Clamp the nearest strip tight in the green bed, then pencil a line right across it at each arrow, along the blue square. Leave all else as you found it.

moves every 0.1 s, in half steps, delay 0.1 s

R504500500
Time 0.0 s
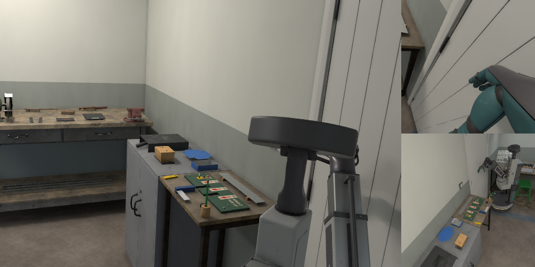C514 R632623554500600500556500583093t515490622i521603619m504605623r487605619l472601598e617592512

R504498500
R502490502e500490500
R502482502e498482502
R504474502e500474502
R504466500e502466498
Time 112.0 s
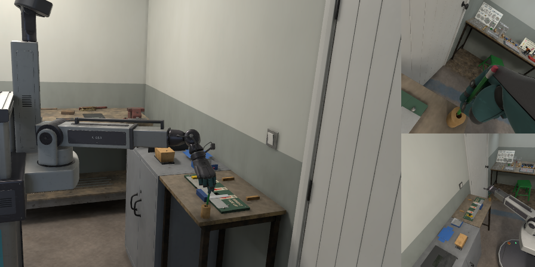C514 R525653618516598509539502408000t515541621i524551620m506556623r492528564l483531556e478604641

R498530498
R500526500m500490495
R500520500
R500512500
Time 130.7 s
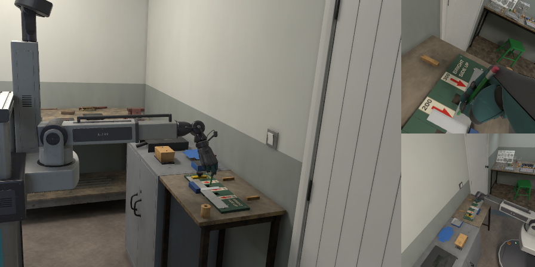C514 R531655678518594530538521410000t515540622i523551620m505555623r492528564l483531556e483605682

R503512506
R500510502
R500508500
hold
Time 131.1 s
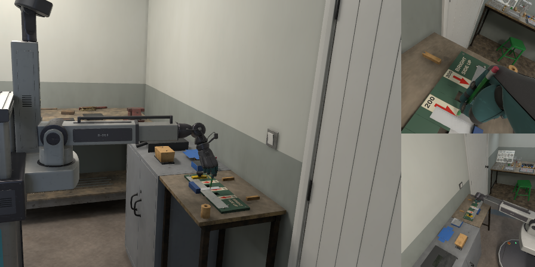C514 R531658680518594530538521410000t515540622i523551620m505555623r492528564l483531556e484607683

hold
hold
R502502500
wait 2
R494502499
R486502497
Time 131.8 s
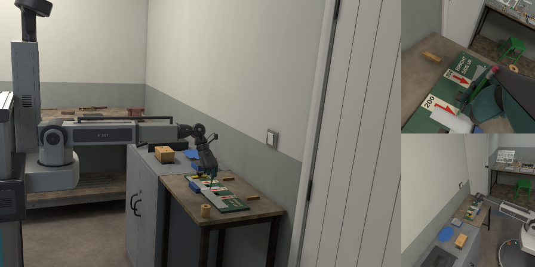C514 R531659680518594530538521410000t515540622i523551620m505555623r492528564l483531556e484608683

R479502494
R479502492500498502500
R479502492
R479504492
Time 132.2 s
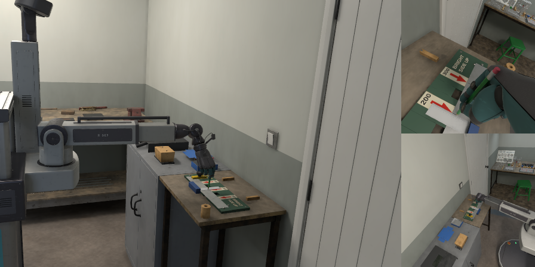C514 R527659679518594530539521410000t516540622i523551620m506555623r492528564l483531556e480608682

R479504490
R479504490
R479502490
R479502490
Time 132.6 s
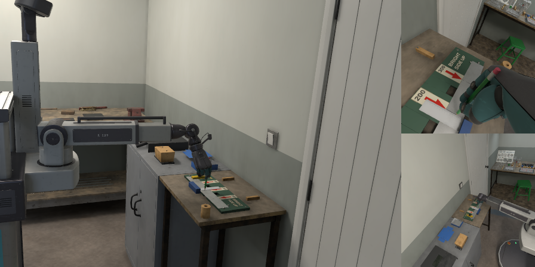C514 R523659677518594530539522411000t516540622i523551620m506555623r492528564l483531556e476608680

R481504490t495511495m500490495
R481502490
R487492489
R495482486
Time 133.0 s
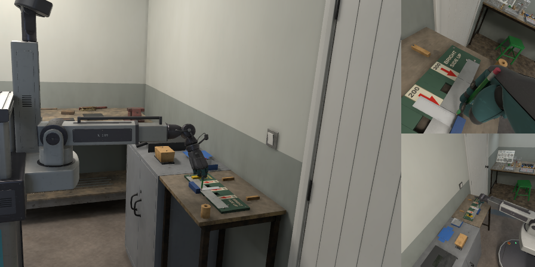C514 R519659675518594530539522411000t516540622i523551620m506555623r492528564l483531556e471608679

R501476486
R501478488
R501488494
R502496498
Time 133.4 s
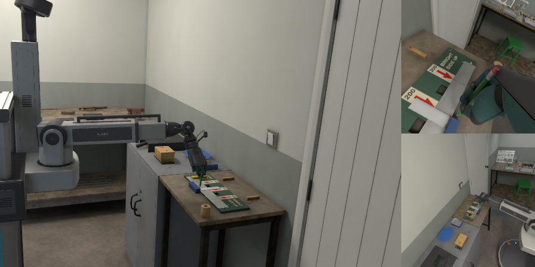C514 R518654672517594530539522411000t514539622i523550620m507555623r492528564l483531556e471604677

hold
Rt497513495
R502500498
R503490490
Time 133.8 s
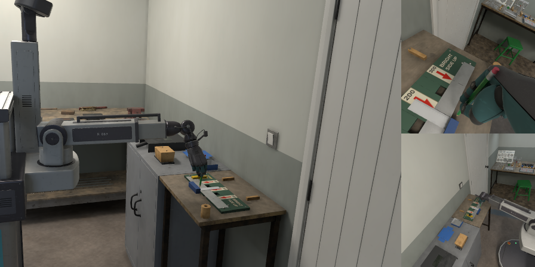C514 R518654672517594530539522411000t515539622i523550620m507555623r492528564l483531556e471604676

R504478480
R508466461498500500500
R510462443496500500500
R512470422492500501500
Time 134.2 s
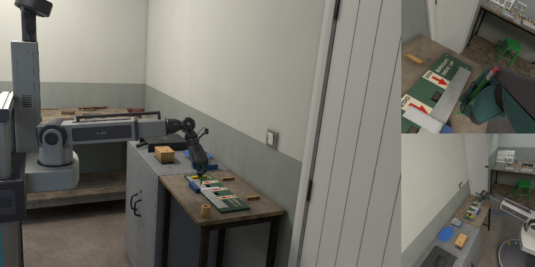C514 R519648666517594529539521410000t515539622i523550620m507555623r492528564l483531556e471600673

R513484410488500501500
R514494404486500501500
R516500402484500500500
R516502402484500500500t498513495i500499500
